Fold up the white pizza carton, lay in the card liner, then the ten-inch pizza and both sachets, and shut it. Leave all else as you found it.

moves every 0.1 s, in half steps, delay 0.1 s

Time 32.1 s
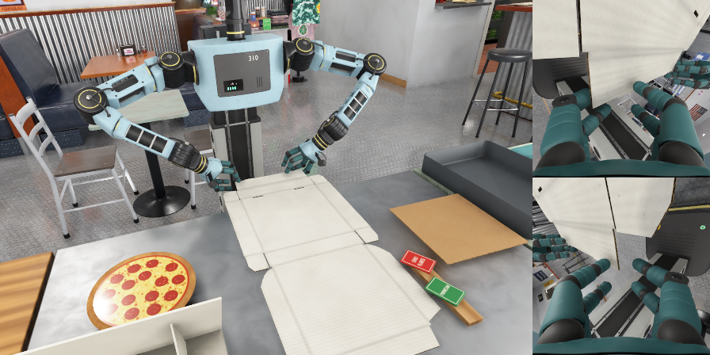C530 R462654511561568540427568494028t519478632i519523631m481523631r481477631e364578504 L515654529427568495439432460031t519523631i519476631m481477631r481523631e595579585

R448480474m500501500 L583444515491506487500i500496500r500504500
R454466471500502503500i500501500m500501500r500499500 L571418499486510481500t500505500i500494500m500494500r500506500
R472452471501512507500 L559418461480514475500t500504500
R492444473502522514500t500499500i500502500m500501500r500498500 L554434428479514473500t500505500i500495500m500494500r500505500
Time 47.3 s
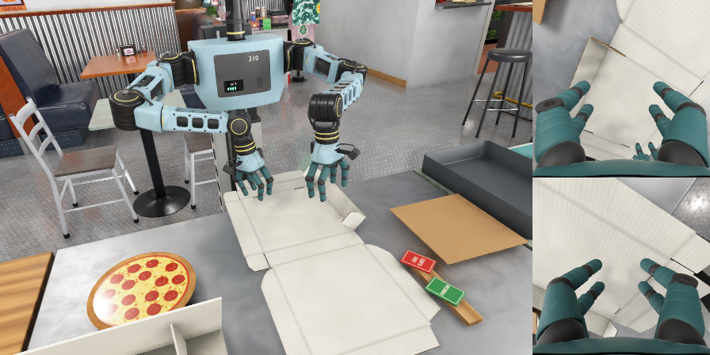C530 R486640471517598494428517567050t518467631i519533631m481533631r481467631e400573478 L536625448505600492434497425082t519550631i519451631m481451631r481549631e563571523

R454484517494456487500t500499500i500501500m500501500r500499500 L471510560504454505500
R454484517492458488500i500501500 L471510560504454505500t500495500i500507500m500507500r500494500
R455482518492458488500t500499500i500502500m500501500r500498500 L471510560504454505500t500498500i500502500m500503500r500497500
R455482518492458488500t500499500 L471512558504454505500t500495500i500505500m500506500r500495500
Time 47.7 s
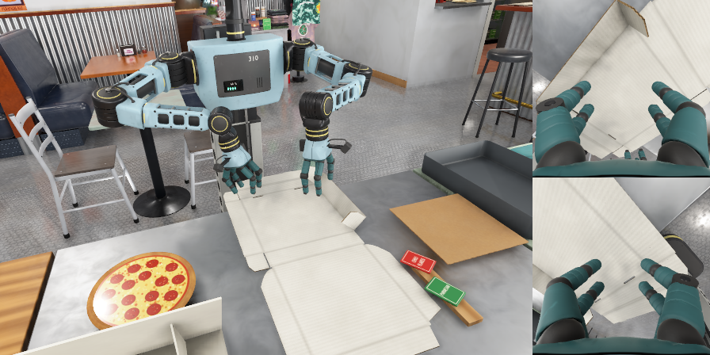C530 R478637474526596495414526545051t518466631i519534631m481534631r481467631e388572482 L531626458505600494457497410078t519547631i519453631m481452631r481548631e568574527

R454484517492458488500t500499500m500501500 L471512558504454505500t500500501i500499500m500499500r500499500
R454484517492458488500 L471522552504454505500m500499500
R454484517492456488500t500499500i500501500m500501500 L473530548504454505500t500501500i500499500m500499500
R455486518492456488500m500501500 L478544533503454503500
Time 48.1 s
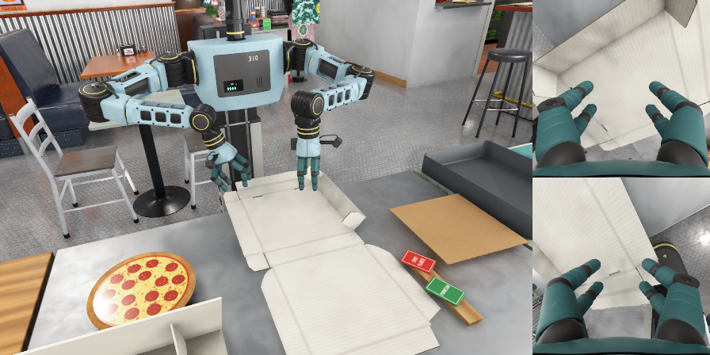C530 R470634476535594498408534521053t518465631i519535631m481534631r481465631e376570489 L525629468503600497484498401074t519545631i519455631m481455631r481544631e571577530

R454490517492456488500t500499500i500501500m500502500r500499500 L482554521501454504500t500501500m500501500
R456498517492458488500 L487560509501456504500t500497500i500507500m500507500r500493500
R459510514492458488500t500499500i500501500r500498500 L490560504501456504500t500498500i500502500m500502500r500498500
R472526511492456488500 L493550501503466503500t500494500i500507500m500507500r500493500
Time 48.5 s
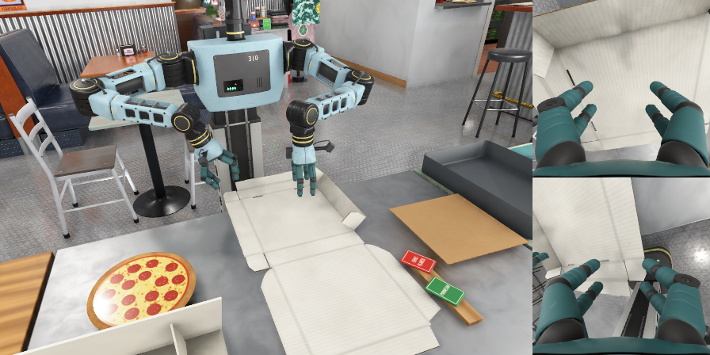C530 R462632479541591503409542494055t518464631i519536631m481536631r481465631e366569498 L522637472502600499512499401073t519545631i519456631m481456631r481544631e570582531

R484538506492456488500t500499500i500501500m500501500 L496538501501476502500t500499500i500499500m500499500r500502500
R494538502492456488500i500501500 L498522501r500502500
R498530501492460488500 Lt500502500m500497500
R501516502495472491500 L500502503498498501500
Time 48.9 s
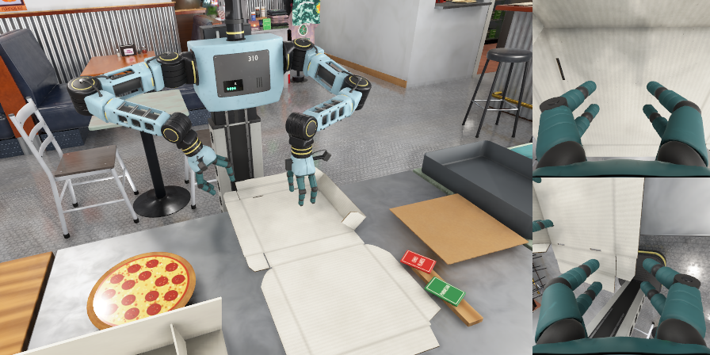C530 R458638480546588511417547469056t518464631i519536631m481536631r481463631e364569501 L521645472501600500529500404067t519542631i519459631m481459631r481541631e569585531

hold
hold
hold
hold
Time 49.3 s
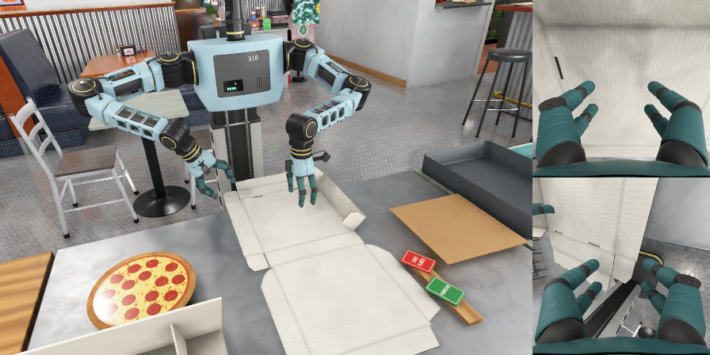C530 R458640481548586515424549458057t518463631i519536631m481537631r481463631e364570501 L521645472500600500530500405069t519543631i519458631m481458631r481542631e569585531

hold
hold
R503500503
L503500503
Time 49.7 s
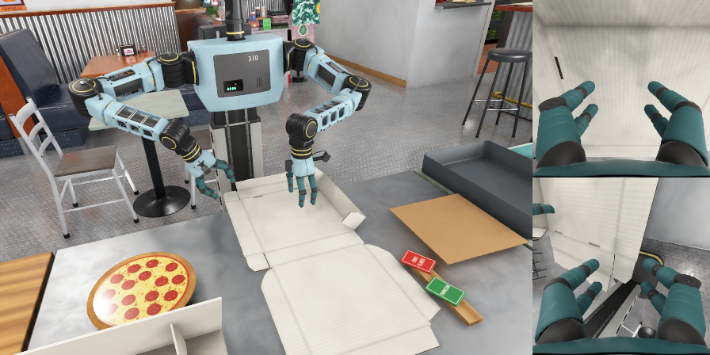C530 R458640480548587515424549458057t518463631i519536631m481537631r481463631e364570501 L521645472500600500530500404069t519543631i519457631m481458631r481542631e569585531

hold
hold
L501498502
hold
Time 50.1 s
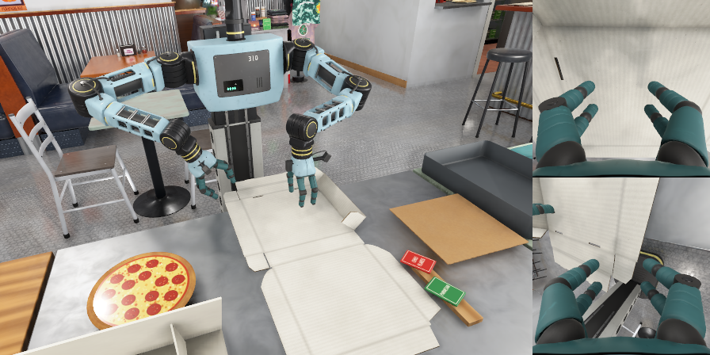C530 R458640481548587515424549458057t518463631i519536631m481537631r481463631e364570501 L521645472500600500530500404069t519543631i519457631m481458631r481542631e569586531

hold
R503526503 L498524501
R505556503 L498548501
R507576502500498500500e523520477 L498558501
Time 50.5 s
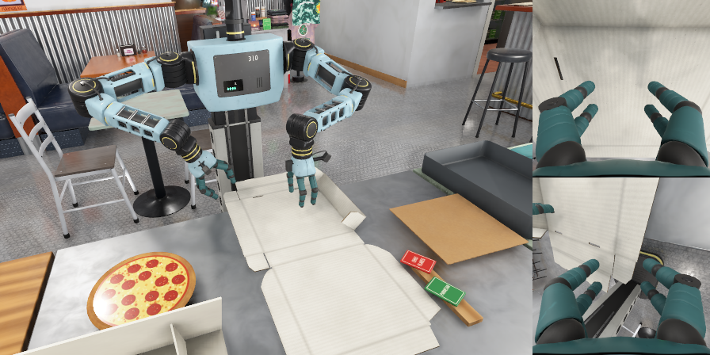C530 R458641481548587515424549459057t518463631i519536631m481537631r481463631e364571500 L521646472500600500530500404069t519543631i519457631m481458631r481543631e569586531

R513576502 L498548501
R533552511 L500530503
R554524519
R547496514
